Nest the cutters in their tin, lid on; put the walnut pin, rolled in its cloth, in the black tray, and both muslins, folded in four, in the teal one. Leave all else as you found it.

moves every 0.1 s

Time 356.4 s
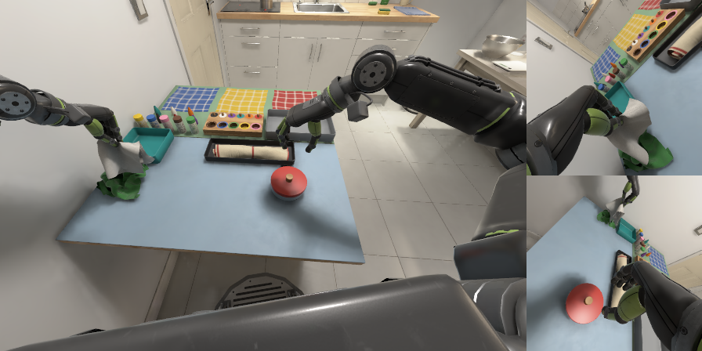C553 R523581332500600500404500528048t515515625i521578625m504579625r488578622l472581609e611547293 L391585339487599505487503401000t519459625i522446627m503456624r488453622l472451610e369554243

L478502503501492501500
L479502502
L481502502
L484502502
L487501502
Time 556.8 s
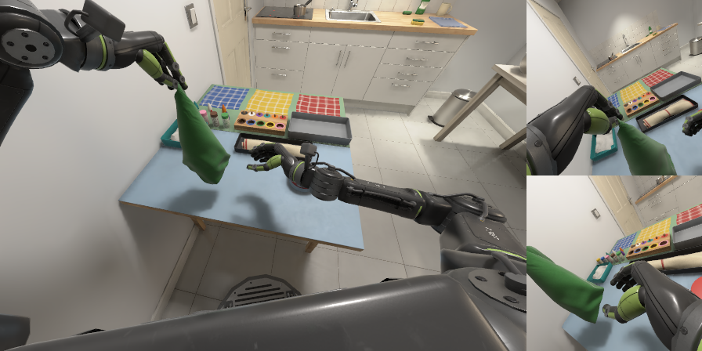C551 R493595342406532511511500599040t515519624i521574625m504575625r488575621l473577609e607588290 L453546352527591532481538409000t513455624i522451625m505449627r488453622l472451609e382553279

hold
hold
hold
hold
hold
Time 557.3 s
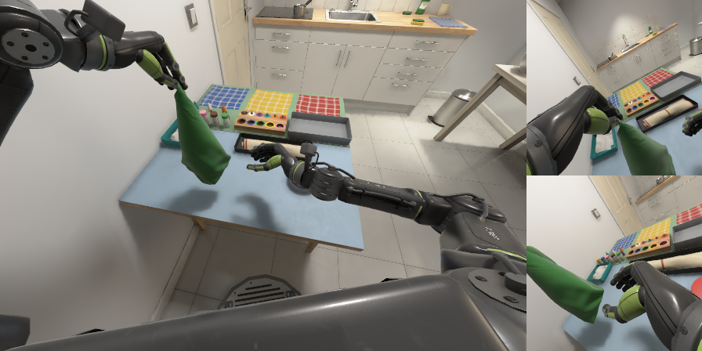C551 R493595342406532511511500599040t515519624i521574625m504575625r488575621l473577609e607588290 L453546352527591532481538409000t513455624i522451625m505449627r488453622l472451609e382553279

hold
hold
hold
hold
hold
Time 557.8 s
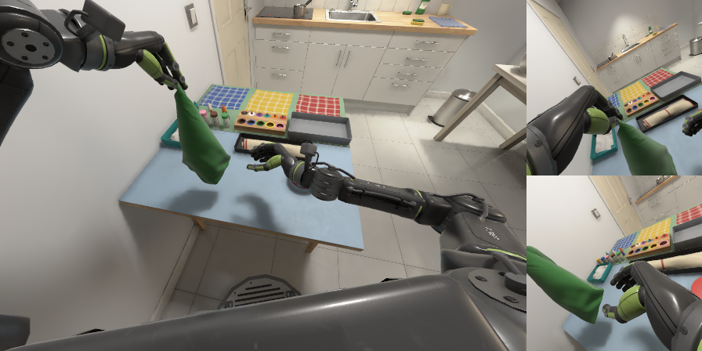C551 R493595342406532511511500599040t515519624i521574625m504575625r488575621l473577609e607588290 L453546352527591532481538409000t513455624i522451625m505449627r488453622l472451609e382553279

hold
hold
hold
hold
hold
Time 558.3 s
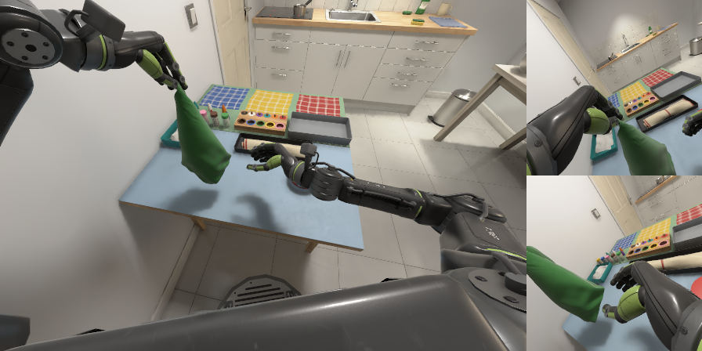C551 R493595342406532511511500599040t515519624i521574625m504575625r488575621l473577609e607588290 L453546352527591532481538409000t513455624i522451625m505449627r488453622l472451609e382553279

hold
hold
hold
hold
hold
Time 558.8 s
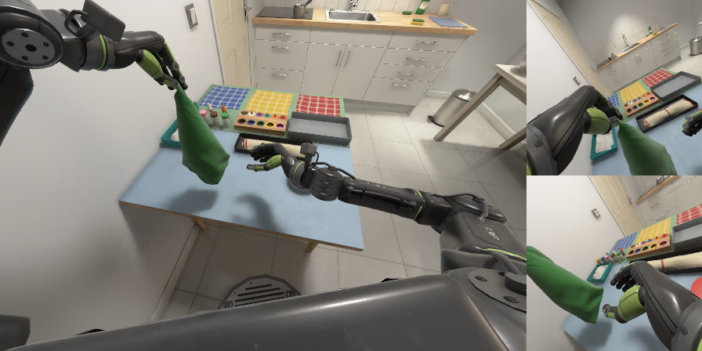C551 R493595342406532511511500599040t515519624i521574625m504575625r488575621l473577609e607588290 L453546352527591532481538409000t513455624i522451625m505449627r488453622l472451609e382553279

hold
hold
hold
hold
hold
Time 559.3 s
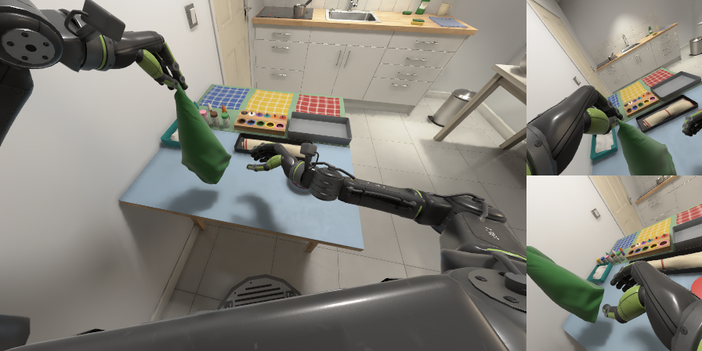C551 R493595342406532511511500599040t515519624i521574625m504575625r488575621l473577609e607588290 L453546352527591532481538409000t513455624i522451625m505449627r488453622l472451609e382553279

hold
L501499499501502500500
L501499499501504500500
L500498499500505501500
L500498499501507501500
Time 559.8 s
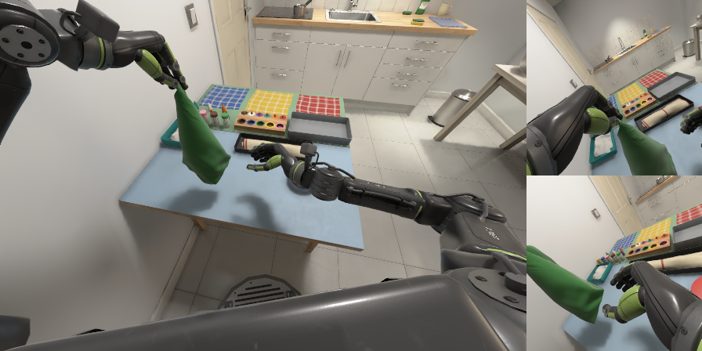C551 R493595342406532511511500599040t515519624i521574625m504575625r488575621l473577609e607588290 L453546352529591531477538410000t513455624i522451625m505449627r488453622l472451609e382554279

L501498500501510501500
L500499500501513502500
L501498500501515503500e499499499
L501498500501517503500
L501497500502518502500
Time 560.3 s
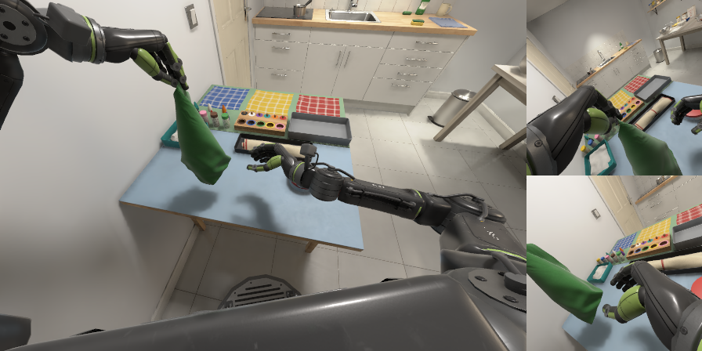C551 R493596342406532511511500599040t515519624i521574625m504575625r488575621l473577609e607588290 L454546352532591525454538420000t513454623i522452625m505449627r488453622l472451609e382555279

L501498500502518502500
L502497500502518502500m500515491
L502498500501518503500
L502498500501518503500
L501497500502518502500
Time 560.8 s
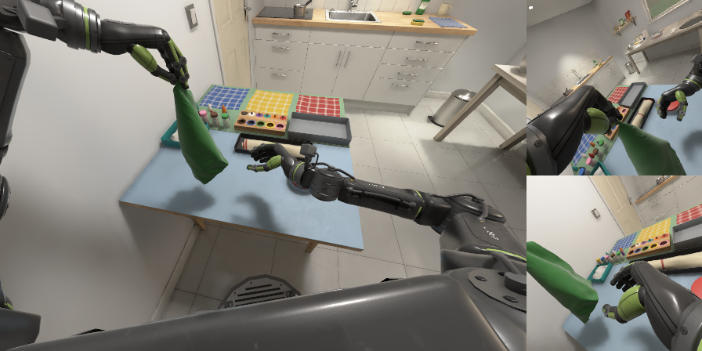C551 R493596342406532511512500599040t515519624i521574625m504575625r488575621l473577609e607588289 L455545352535593515426537444000t511454623i522452625m502449627r488453622l472451609e386556284

L501497500502517502500
L501498500502517503500
L501498500502518503500
L502497501501518503500
L502497501501518503500
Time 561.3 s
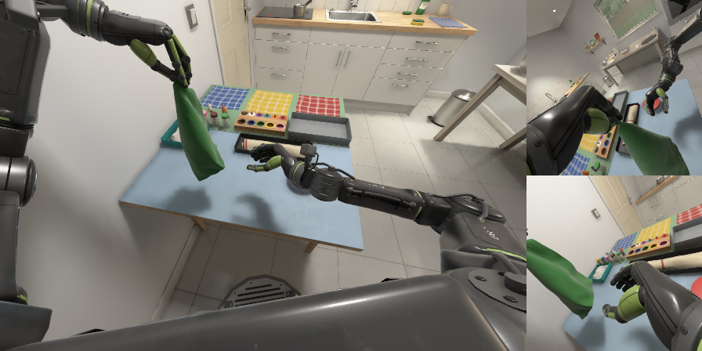C551 R493596342406532511512500599040t515519624i521574625m504575625r488575621l473577609e607588289 L455544353534594506410534472000t511454623i522452625m502449627r488453622l472451609e394554291

L502498500502518503500t509465480
L501498500502517503500
L501498500501517503500
L502498500501518503500
L502498501502517503500
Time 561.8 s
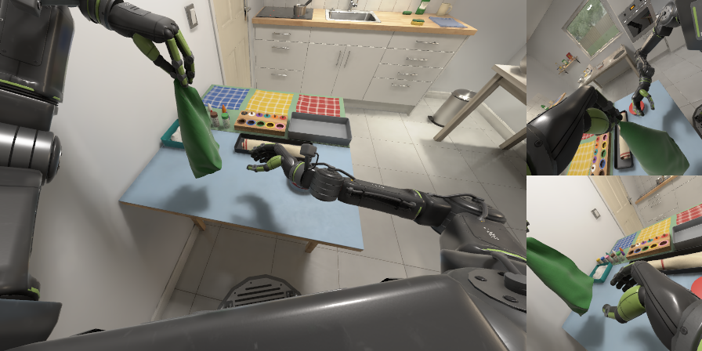C551 R493596342406532511512500599040t515519624i521574625m504575625r488575621l473577609e607588289 L456544353530595498405530502000t511453623i522452625m502448627r488453622l472451609e405547299

L502498500502515502500
L501498499501514502500
L501498499501511502500
L501498499501508502500
L500498499500506501500
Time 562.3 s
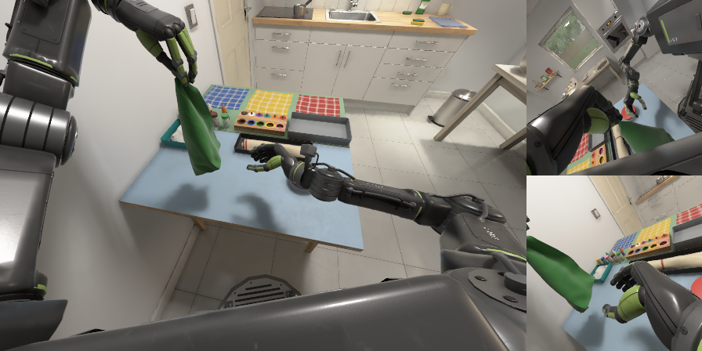C551 R493596342406531511512500599040t515519624i521574625m504575625r488575621l473577609e607588289 L456544353525597494407526524000t511453623i522453625m502448627r488453622l472451609e415541303

L500499499500504501500
hold
hold
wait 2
L499499498
L498499498
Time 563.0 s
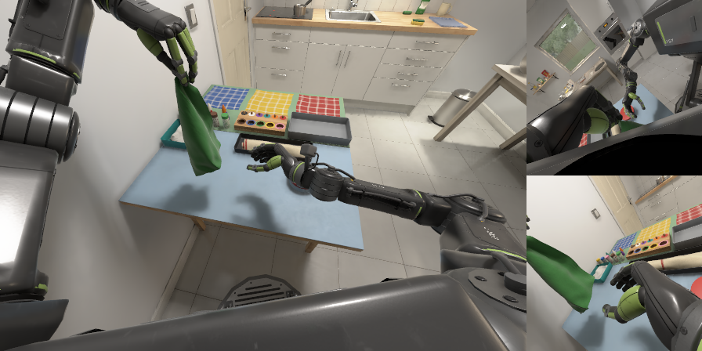C551 R493596342406531511511500599040t515519624i521574625m504575625r488575621l473577609e607588289 L456544354524597493407525528000t511453623i522453625m502448627r488453622l472451609e417539304

hold
hold
hold
hold
hold
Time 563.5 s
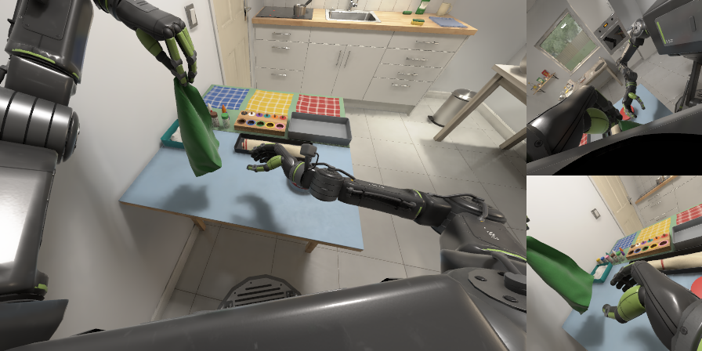C551 R493596342406531511511500599040t515519624i521574625m504575625r488575621l473577609e607588289 L456544354524597493407525528000t511453623i522453625m502448627r488453622l472451609e416539304

hold
hold
hold
hold
hold
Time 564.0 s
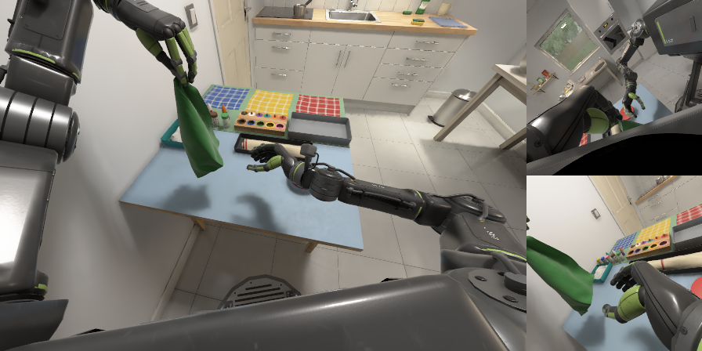C551 R493596342406531511511500599040t515519624i521574625m504575625r488575621l473577609e607588289 L456544354524597493407525528000t511453623i522453625m502448627r488453622l472451609e416539304

hold
hold
hold
hold
L499499498500499500500
L499500498500497499500
